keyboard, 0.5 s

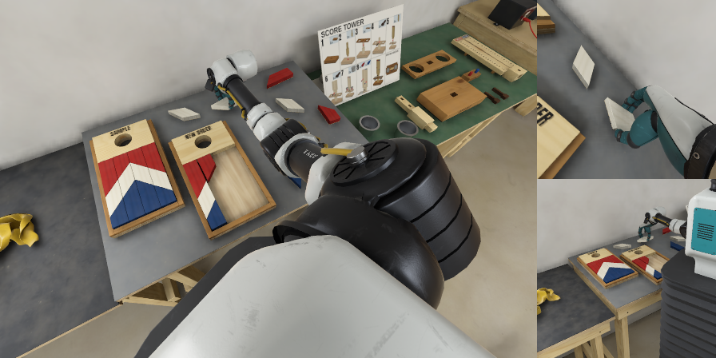R -151 623 677, 0 100 0, -65 0 76, 40, tips 15 19 124, 24 74 126, 7 74 125, -10 42 56, -22 42 51. Base. Head -48 60. Camera 667, 0 87 49, 100 0 0

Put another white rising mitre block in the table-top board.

> d1 r16 s73 q17 x15
